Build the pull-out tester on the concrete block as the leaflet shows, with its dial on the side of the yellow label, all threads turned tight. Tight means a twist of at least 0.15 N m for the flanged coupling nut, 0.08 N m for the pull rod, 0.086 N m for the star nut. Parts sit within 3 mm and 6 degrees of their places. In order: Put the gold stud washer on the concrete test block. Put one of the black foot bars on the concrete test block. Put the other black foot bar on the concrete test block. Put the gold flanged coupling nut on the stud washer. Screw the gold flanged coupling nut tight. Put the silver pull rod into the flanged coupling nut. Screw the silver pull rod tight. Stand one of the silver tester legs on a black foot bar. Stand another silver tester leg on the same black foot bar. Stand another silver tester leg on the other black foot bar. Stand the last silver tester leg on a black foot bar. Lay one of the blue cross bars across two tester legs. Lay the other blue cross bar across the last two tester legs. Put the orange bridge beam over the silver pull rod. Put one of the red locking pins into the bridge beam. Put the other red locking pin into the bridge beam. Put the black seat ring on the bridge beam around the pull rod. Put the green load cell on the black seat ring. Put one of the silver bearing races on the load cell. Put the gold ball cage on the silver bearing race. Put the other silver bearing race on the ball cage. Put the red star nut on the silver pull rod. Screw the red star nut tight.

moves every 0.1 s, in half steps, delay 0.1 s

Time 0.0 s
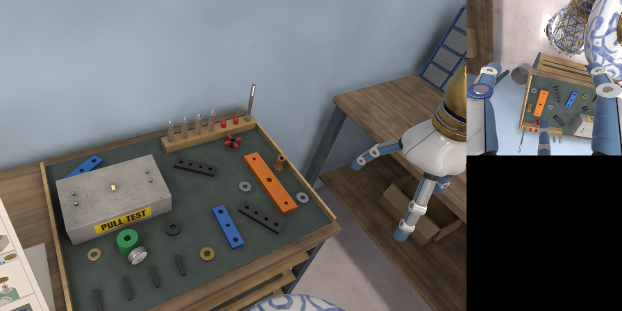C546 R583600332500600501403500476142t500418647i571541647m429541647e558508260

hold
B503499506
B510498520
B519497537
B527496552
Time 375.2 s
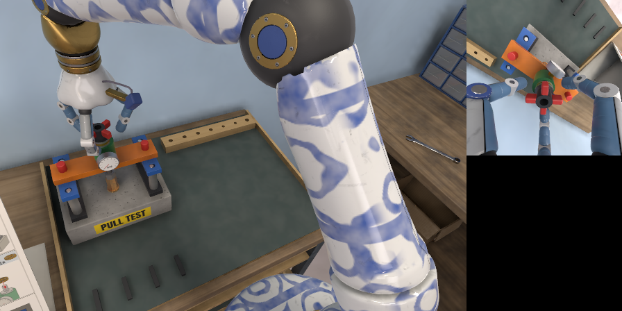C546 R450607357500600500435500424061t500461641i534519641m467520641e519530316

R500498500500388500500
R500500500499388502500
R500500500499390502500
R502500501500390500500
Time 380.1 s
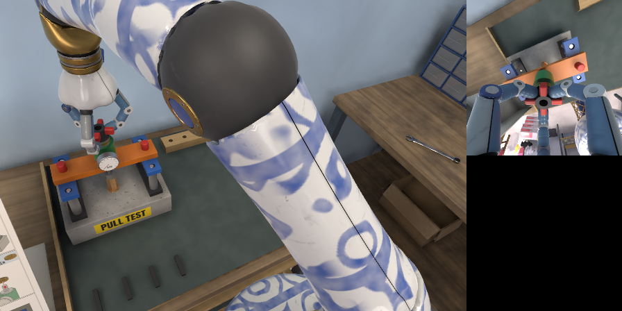C546 R450608358500600500591500458031t500480631i516507631m470515635e504531298

Rt500501500m510496496
R500498500i494500498m508496497
Ri498500499m503499499
R500498500500498500500t500499500i501500500m500500501
Ri501501500m499500502
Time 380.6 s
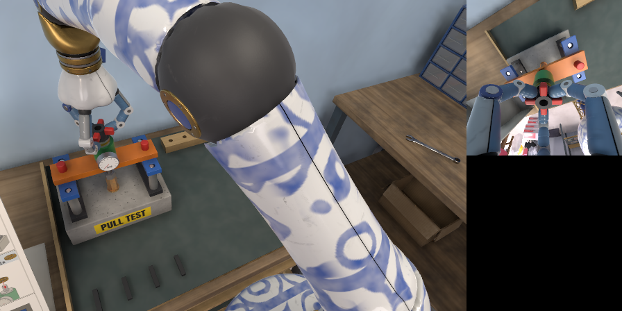C546 R450608358500600500591500458031t500480631i516507632m470516635e504531298

R501500498500496500500t500498500i501501500m499500503
R501500498500494500500t500497500i502502500m498501504
R500500500500490500500t500492501i506505500m496503507
R500500500500480500500t500486506i517512507m491506508
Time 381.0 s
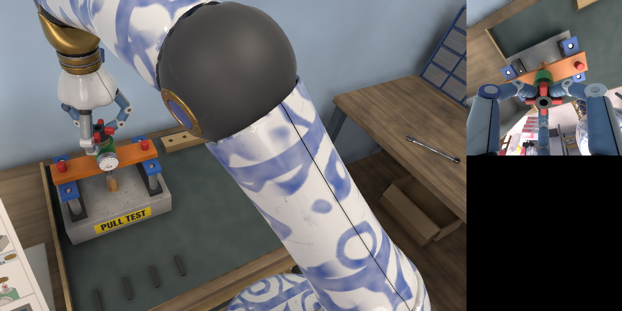C546 R450608357500600500592500461037t500477631i518508632m467517639e504531298

R500500500500464500500t500481509i516511509
R500498500499432502500t500490507i511507507m497503503
R500498500499404502500t500497504i503503503m501500501
R500500500500392500500t500500502m503499499
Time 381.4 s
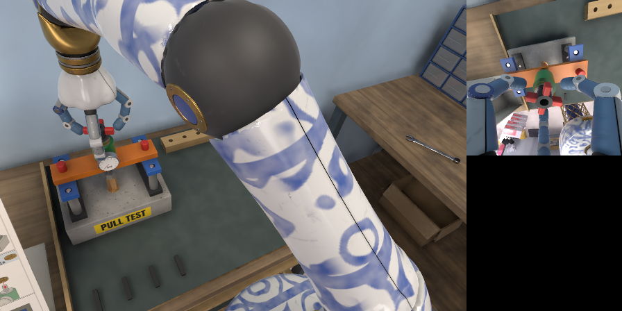C546 R450607357499600500600501498067t500460640i534519640m460523647e506530300

R500500500500388500500t500502499m504498497
R500500500499388502500t500500499m504498496
R502498501499388502500m504498496
R502498501500390500500m502499497
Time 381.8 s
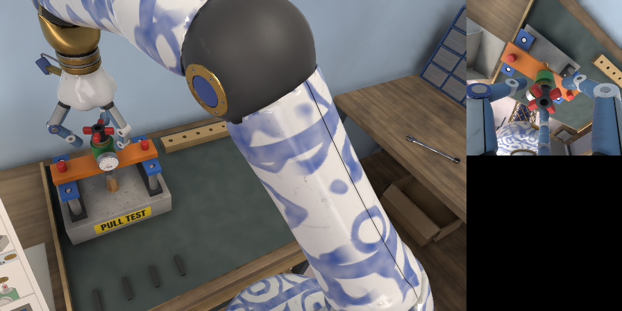C546 R450608357500600500576500564063t500462640i534520641m464521644e508529303

R500500500500390500500e509498509
R500500500499388502500
R500500500499388502500
R500500500500388500500
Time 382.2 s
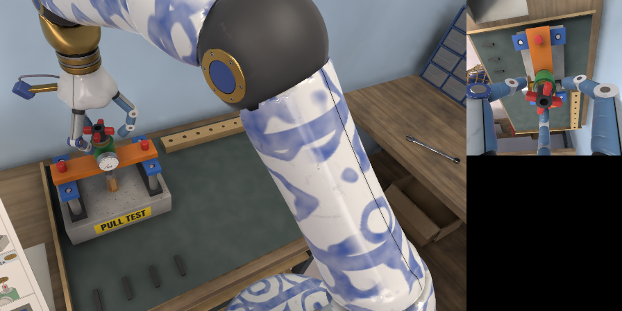C546 R450608357499600500494500600062t500461641i534520641m466519641e511529306

R501500498500388500500
R501500498500388500500
R500498500500388500500
R500498500500388500500
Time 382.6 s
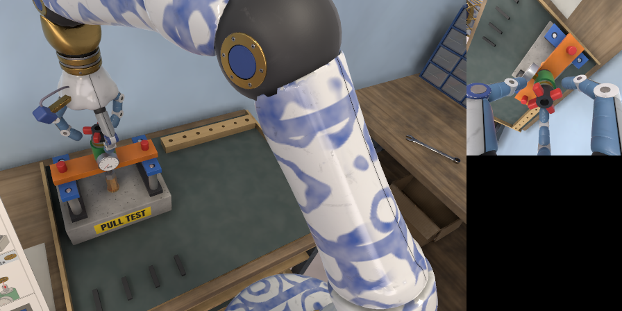C546 R450608357499600501423499563062t500461641i534520641m466519641e514528309

R500500500498390499500
R500500500498390499500
R500500500500388500500
R500500500499388502500
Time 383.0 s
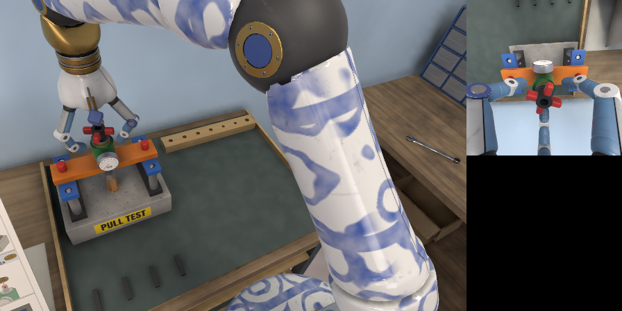C546 R450608357500600500401500487062t500461641i534520641m466519641e516529313

R500500500499388502500
R500500500500388500500
R500498500500388500500
R500498500500390500500
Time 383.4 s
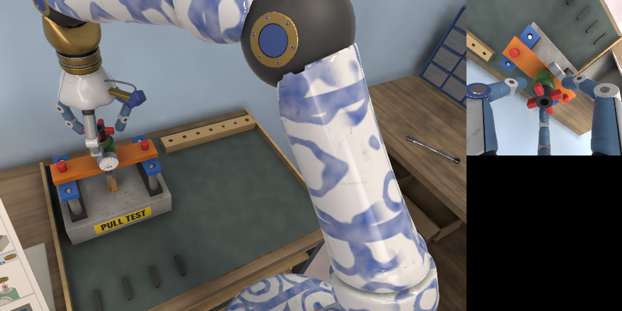C546 R450608357500600500443500418062t500461641i534520641m466519641e519530317

R500500500499390502500
R500500500499388502500
R502500501500388500500
R502500501502388501500
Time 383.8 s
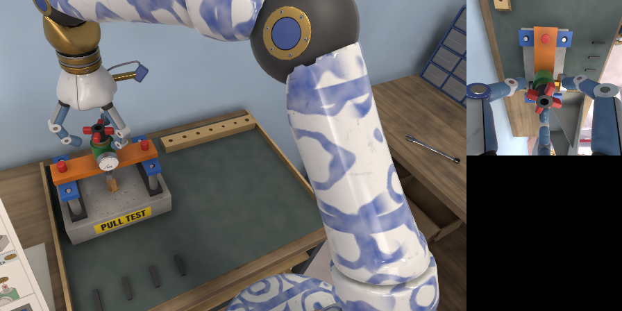C546 R450608357500600499511500401062t500461641i534520641m466519641e521531320

R500500500502396501500
R500498500500434500500
hold
hold
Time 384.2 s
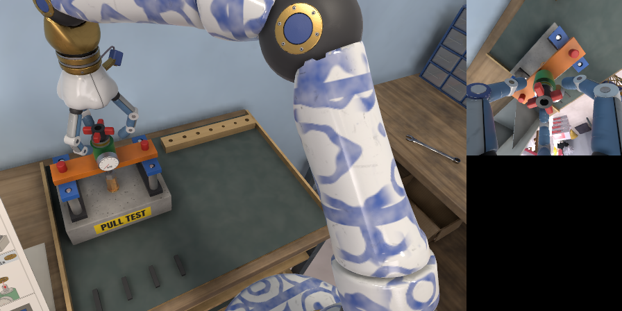C546 R450608358500600500573500432062t500461641i534520641m466519641e523533323

hold
Rt500504496i496497494m504498494
R500500500500502500500t500505494
Ri496498494m504498494
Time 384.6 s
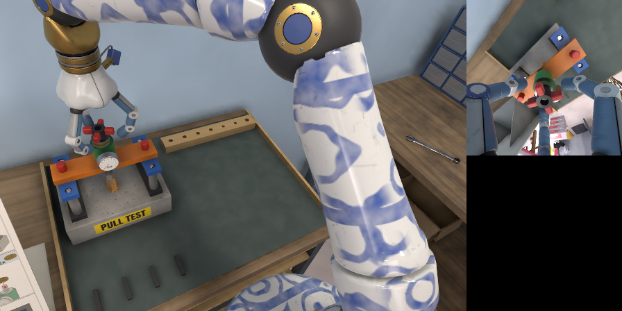C546 R450608357500600500573500431054t500465637i530517637m470518637e523533323

R500500500500504500500i496498496m504498496
R500500500500506500500t500501499i500500501m504497497
R501498498500510500500t500501499i501500501m500499500
R501498498500520500500t500503498m499501501
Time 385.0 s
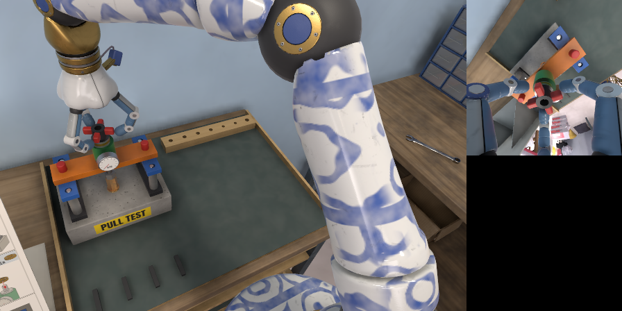C546 R450608357500600500569500428050t500467634i530517636m473515633e523532323

R500500500500536500500t500503498
R500500500500566500500t500504499
R500500500500596500500
R500500500500610500500t500498502i499500500
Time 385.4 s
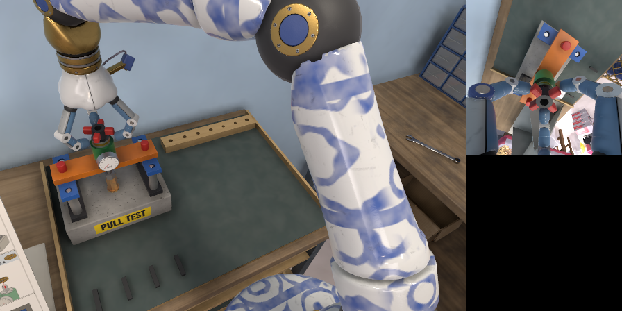C546 R450608357500600500539500408049t500470633i530517635m471517634e522532322

R500500500500612500500t500499501i495498499m504498499
R500500500500610500500t500502499i492496497m507496497
R500500500500610500500t500505498i490494496m509495496
R500500500501612498500i491495496
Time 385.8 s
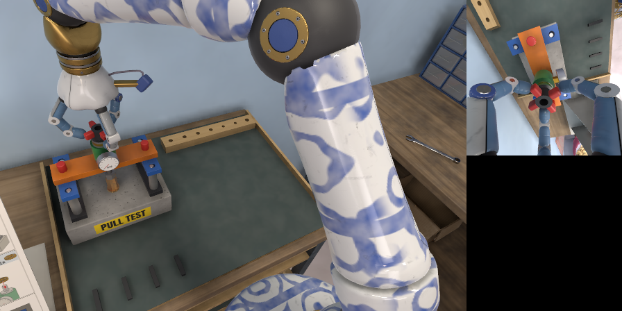C546 R450608357499600500451500413042t500471633i528516635m477513632e519530317

R499498502501612498500t500504497i491495494m504497497
R501498503500612500500t500504497
R501498503500612500500
R502498501500612500500
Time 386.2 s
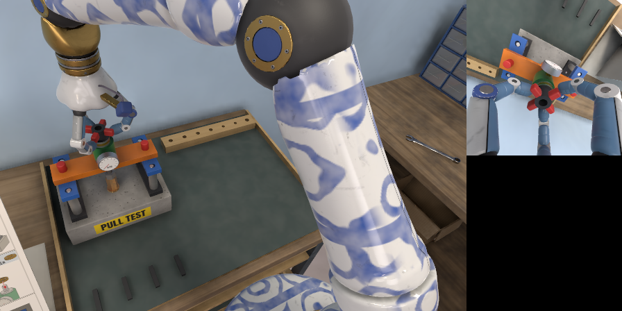C546 R450608357499600500403500478038t500473631i527517634m479511630e517529313

R502498501500612500500t500502499
R503498502500612500500
R502498501498610499500
R502498501498610499500
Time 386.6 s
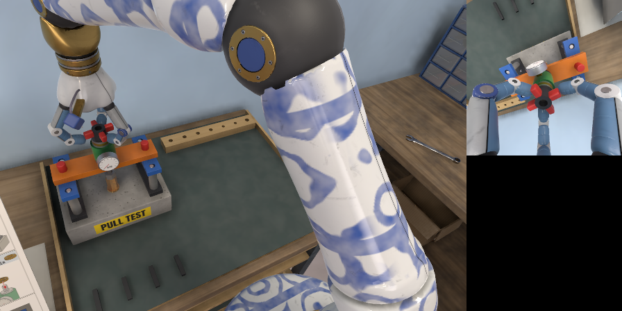C546 R450608357500600500417500556038t500473631i526517633m479511630e514529310

R503498502500612500500
R503498499500612500500
R503498499500612500500
R503498499500612500500
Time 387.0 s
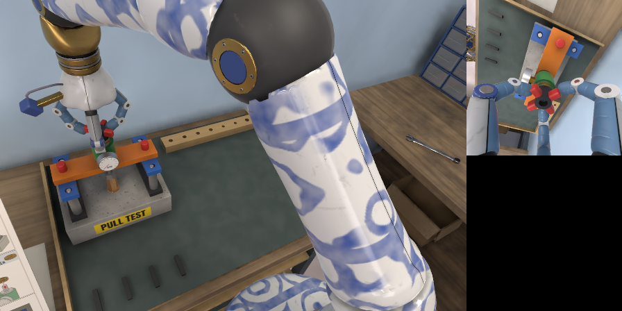C546 R450608358499600500475500597038t500474631i526517633m479511629e512529307

R503498499501612498500
R503498499501610498500
R501498498500610500500
R501498498500612500500
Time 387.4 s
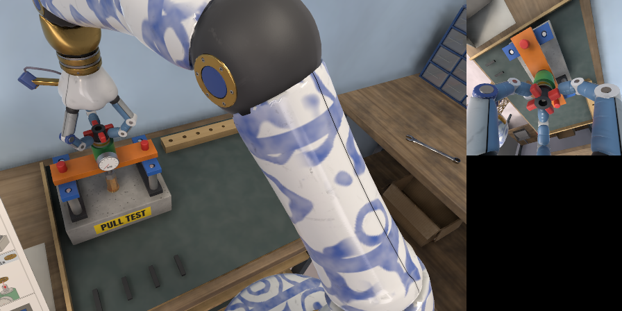C546 R450608358500600500554500584038t500474631i526517633m479510629e509529304

R501498498500612500500
R501498498503612499500
R501498498503612499500
R499498497501612498500
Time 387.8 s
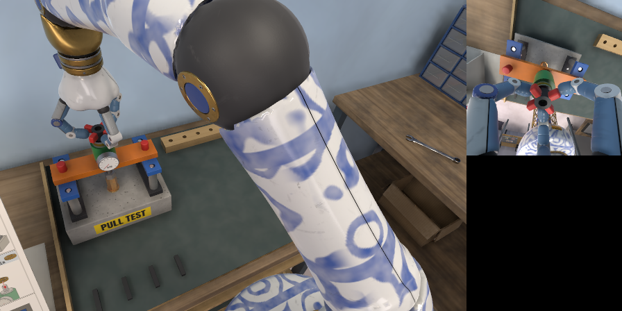C546 R450608358499600500600501507038t500474631i526517633m479510629e506530300

R498498499500604500500
R498498499500566500500
hold
hold
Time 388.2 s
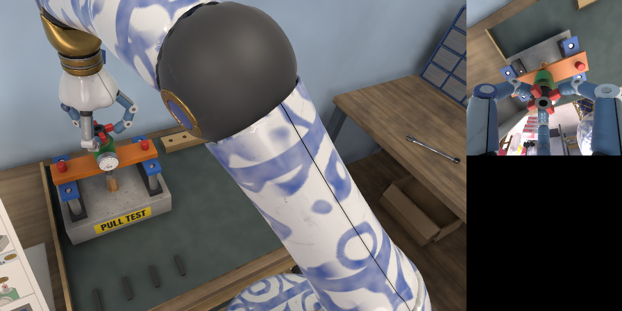C546 R450608357499600500591501458037t500474631i526517633m479510629e504531298

hold
Rt500501501i494495497m501501501
Rt500497506i499497502m496504506
R498498499500496500500t500491508i505501506m489508510
R500498500500494500500t500487509i507502507m489508509
R500500500501492498500t500490505i507503505m491505505
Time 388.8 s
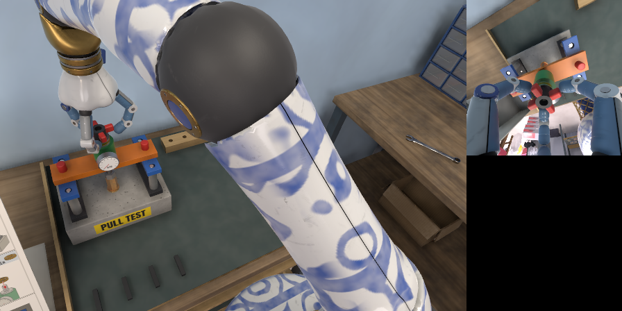C546 R450608357499600500591501460053t500465639i531518639m471517639e504531298

R500500500501490498500t500495502i503502502
R501500498500480500500t500499500m498501501
R502500501500464500500t500499501
R502498501500434500500t500501499
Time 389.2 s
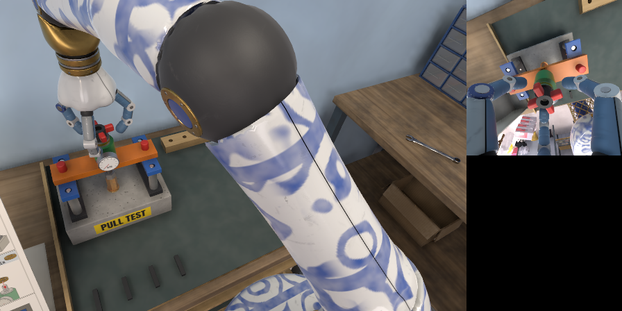C546 R450608357500600500597500474062t500461642i534520641m466519641e504530299

R500500500500406500500t500500499
R500500500499392502500
R500500500499390502500
R500498500500390500500i500499500
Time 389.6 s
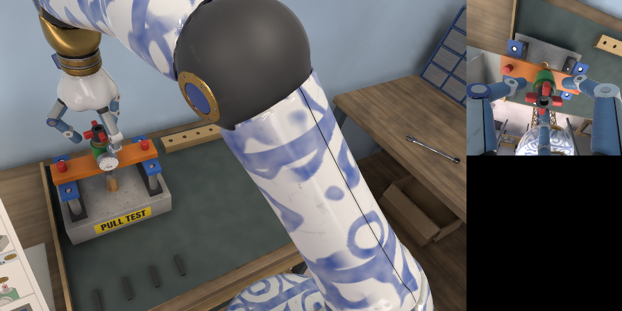C546 R450608357499600500588501547062t500461641i534520641m466519641e507529302

R500498500500392500500
R500500500500392500500
R502500501500390500500
R501500498498390499500
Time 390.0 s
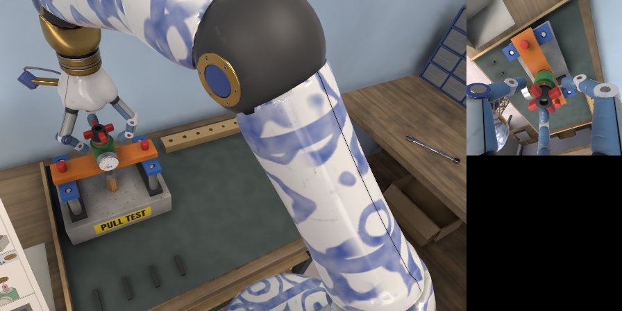C546 R450608357500600501527499596062t500461641i534519641m466519641e510529305

R500500500497390501500
R500500500499392502500
R500498500500392500500
R500498500500390500500
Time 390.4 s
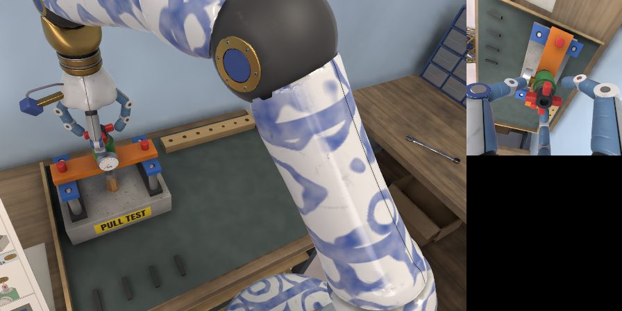C546 R450608357500600500450500586062t500461641i534519641m466519641e513529308

R500500500500390500500
R502500501500392500500
R500500500500392500500e508504511
R500500500498390499500
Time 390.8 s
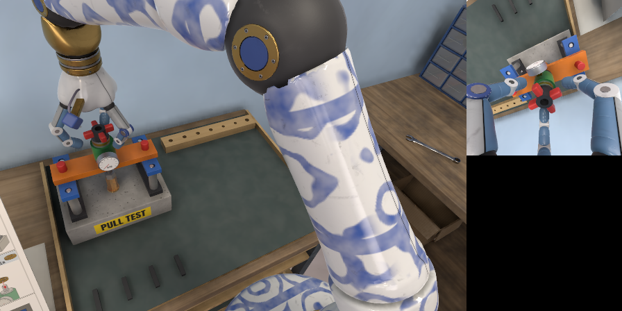C546 R450608358499600501403499523062t500461641i534519641m466519641e515529311

R500500500498390499500
R502498501499392502500
R500498500499392502500
R500500500500390500500
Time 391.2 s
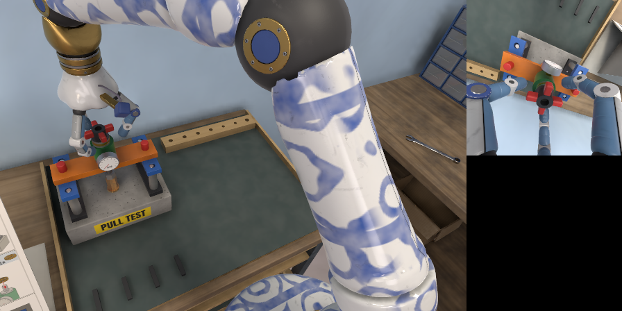C546 R450608357499600500411499455062t500461641i534519641m466519641e517530314

R500500500500390500500
R500500500499392502500
R500498500499392502500
R500500500502390501500
